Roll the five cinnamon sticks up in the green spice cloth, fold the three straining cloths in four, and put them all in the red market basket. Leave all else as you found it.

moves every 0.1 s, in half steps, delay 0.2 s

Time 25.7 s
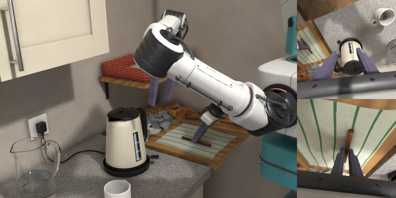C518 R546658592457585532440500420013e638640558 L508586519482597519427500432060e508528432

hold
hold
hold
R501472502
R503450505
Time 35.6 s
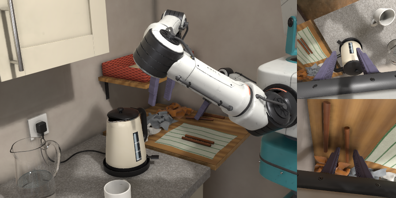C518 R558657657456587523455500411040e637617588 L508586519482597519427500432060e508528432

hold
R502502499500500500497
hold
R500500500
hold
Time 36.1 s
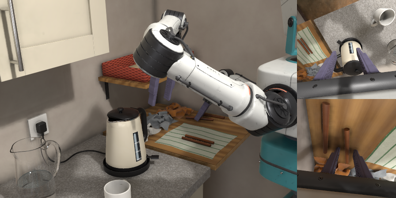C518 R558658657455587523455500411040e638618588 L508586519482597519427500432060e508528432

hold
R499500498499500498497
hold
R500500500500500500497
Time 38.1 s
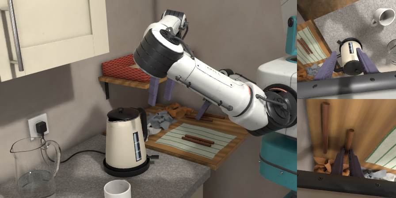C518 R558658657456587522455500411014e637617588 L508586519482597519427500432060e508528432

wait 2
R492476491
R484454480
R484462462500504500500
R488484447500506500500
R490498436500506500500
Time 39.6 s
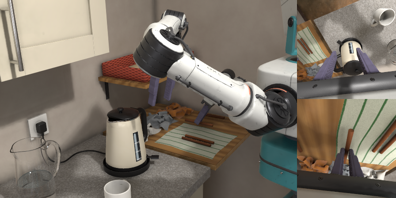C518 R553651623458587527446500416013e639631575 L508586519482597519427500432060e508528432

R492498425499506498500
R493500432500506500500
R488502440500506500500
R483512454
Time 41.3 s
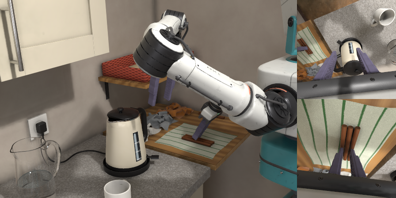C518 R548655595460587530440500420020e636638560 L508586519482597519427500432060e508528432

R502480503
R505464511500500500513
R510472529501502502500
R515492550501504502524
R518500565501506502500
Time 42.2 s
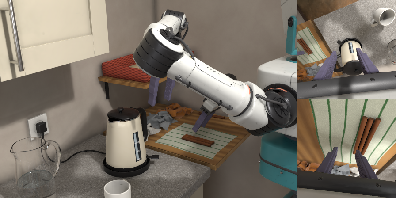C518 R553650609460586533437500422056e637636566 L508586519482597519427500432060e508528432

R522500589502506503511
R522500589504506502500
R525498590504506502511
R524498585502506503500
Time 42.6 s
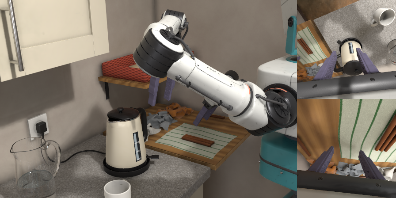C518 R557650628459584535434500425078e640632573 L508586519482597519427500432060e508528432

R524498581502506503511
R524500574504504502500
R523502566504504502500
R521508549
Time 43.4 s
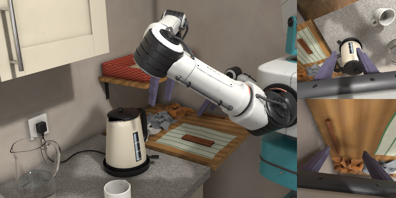C518 R567651659459582540430500429100e644625583 L508586519482597519427500432060e508528432

R499524498
hold
R500504500
hold
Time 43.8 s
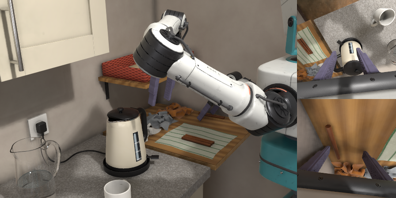C518 R568658659459582540430500429100e645627581 L508586519482597519427500432060e508528432

hold
R500500500500502500497
hold
R500500500500500500500
hold
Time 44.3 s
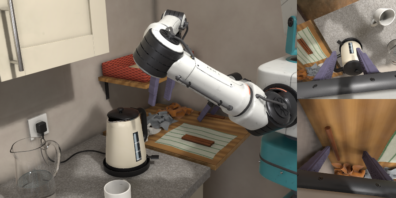C518 R568658659460582540429500429100e645627581 L508586519482597519427500432060e508528432

hold
R500500500500500500497
hold
R500500500500500500497
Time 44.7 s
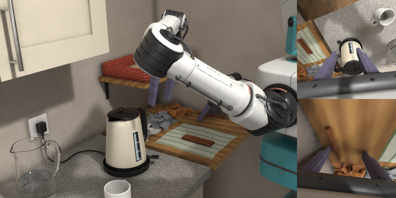C518 R568658659460582540429500429097e645627581 L508586519482597519427500432060e508528432

hold
R500500500500500500497
hold
R500500500500500500497
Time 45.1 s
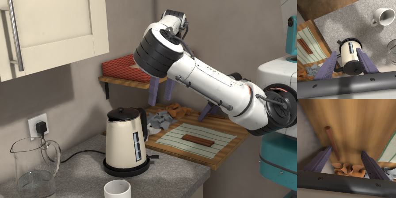C518 R568658659460582540429500429091e645627581 L508586519482597519427500432060e508528432

hold
R500500500500500500497
hold
R500500500500500500497
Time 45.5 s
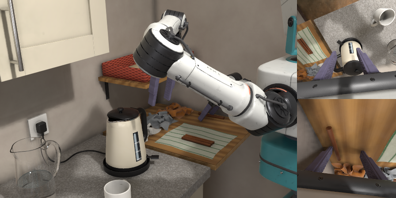C518 R568658659460582540429500429085e645627581 L508586519482597519427500432060e508528432

hold
R500500500500500500497
hold
R500500500500500500497
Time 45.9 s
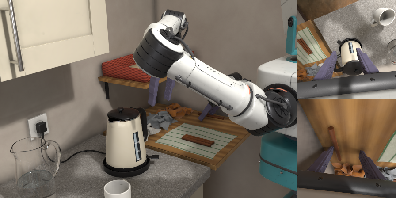C518 R568658659460582540429500429079e645627581 L508586519482597519427500432060e508528432

hold
R500500500500500500497
hold
R500500500500500500497
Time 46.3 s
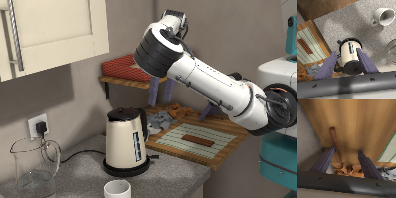C518 R568658659460582540429500429073e645627581 L508586519482597519427500432060e508528432

hold
R500500500500500500497
hold
R500500500500500500497
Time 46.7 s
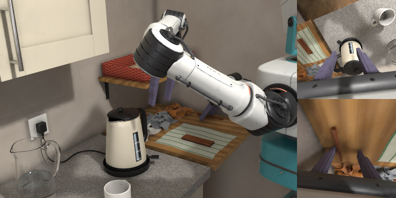C518 R568658659460582540429500429067e645627581 L508586519482597519427500432060e508528432

hold
R500500500500500500497
hold
R500500500500500500497
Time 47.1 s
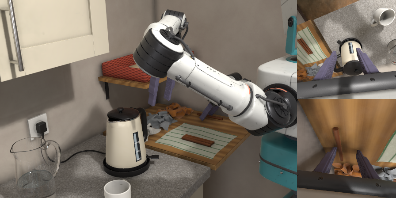C518 R568658659460582540429500429061e645627581 L508586519482597519427500432060e508528432

hold
R500500500500500500497
hold
hold
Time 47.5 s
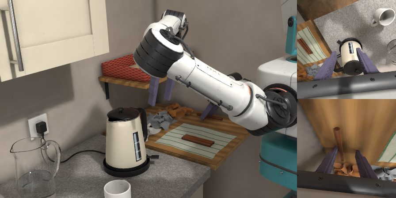C518 R568658659460582540429500429055e645627581 L508586519482597519427500432060e508528432

R500500500500500500497
hold
R500500500500500500497
hold
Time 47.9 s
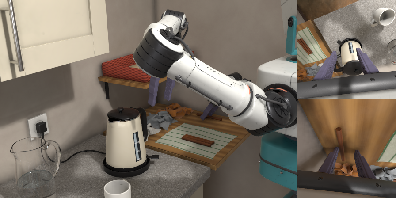C518 R568658659460582540429500429049e645627581 L508586519482597519427500432060e508528432

R500500500500500500497
hold
R500500500500500500497
hold
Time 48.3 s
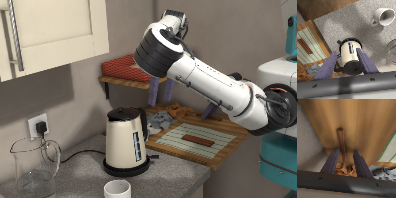C518 R568658659460582540429500429043e645627581 L508586519482597519427500432060e508528432

R500500500500500500497
hold
R500500500500500500497
hold
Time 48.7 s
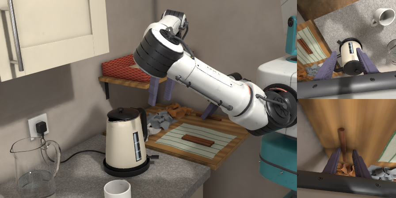C518 R568658659460582540429500429037e645627581 L508586519482597519427500432060e508528432

R500500500500500500497
hold
R500500500500500500497
hold
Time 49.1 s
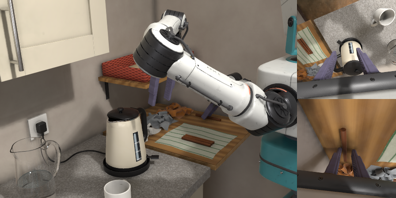C518 R568658659460582540429500429031e645627581 L508586519482597519427500432060e508528432

R500500500500500500497
hold
R500500500500500500497
hold
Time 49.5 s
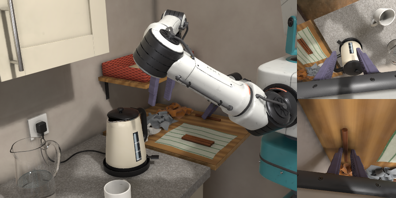C518 R568658659460582540429500429025e645627581 L508586519482597519427500432060e508528432

R500500500500500500497
hold
R500500500500500500497
hold
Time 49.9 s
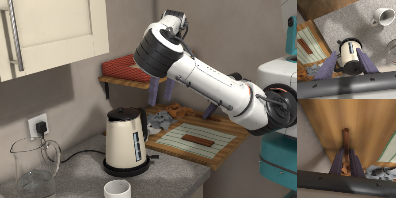C518 R568658659460582540429500429019e645627581 L508586519482597519427500432060e508528432

R500500500500500500497
hold
R500500500500500500497
hold
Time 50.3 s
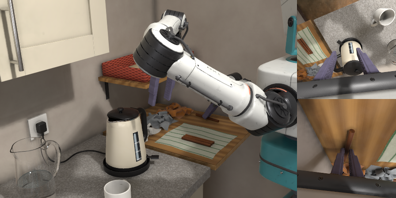C518 R568658659459582540429500429014e645627581 L508586519482597519427500432060e508528432

hold
R492476491
R484454480
R480462460500498500500
R480486443500496500500
R480498431499494498500
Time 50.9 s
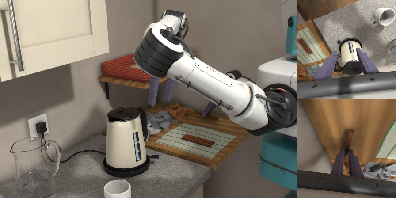C518 R566653657459582541429500429013e644626582 L508586519482597519427500432060e508528432

R480498424499494498500
R479498420500494500500
R479498415500494500500
R479498413500494500500
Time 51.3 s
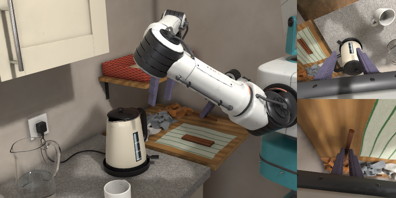C518 R562651643459582539432501427013e643630577 L508586519482597519427500432060e508528432

R481498411498494501500
R479500413498494501500
R479500413499494498500
R480500417499494498500
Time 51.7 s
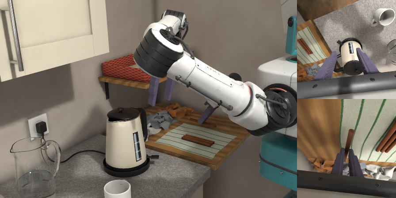C518 R557650623456582537435500424013e643635570 L508586519482597519427500432060e508528432

R477498421500494500500
R479500427500494500500
R478500435498494501500
R477512453
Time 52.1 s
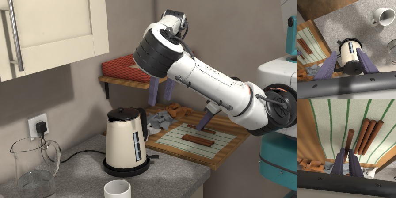C518 R553650607455582536438500421013e641639563 L508586519482597519427500432060e508528432

R479524469
R487522485
R495514496
hold
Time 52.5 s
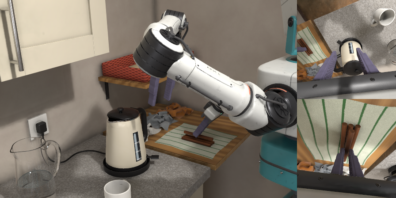C518 R548653594454582534440500420013e639640558 L508586519482597519427500432060e508528432

hold
hold
R500500500500500500509
hold
hold
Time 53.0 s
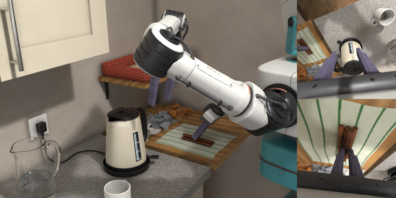C518 R547654593454582534441500420013e639641557 L508586519482597519427500432060e508528432

hold
hold
hold
hold
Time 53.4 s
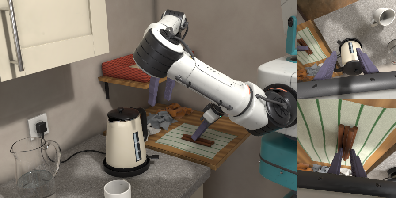C518 R547655593454582534441500420022e639641557 L508586519482597519427500432060e508528432

hold
R501470502504496499500 L505500497
R503446505509492499500 L512500492500500500497
R505456507515486497500 L513500491
R505480507520480494504 L513500491
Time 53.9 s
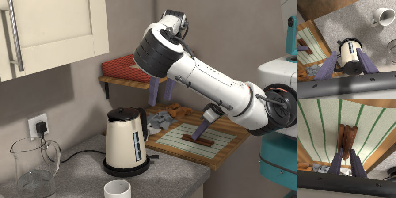C518 R547652593454582534442501419022e639640558 L509586519482597519427500432060e508528432

R505490507523476491500 L514500493
R506492508524476493506 L514500493500500500496
R506492508524478493500 L513500491
R507492507523480491505 L513500491
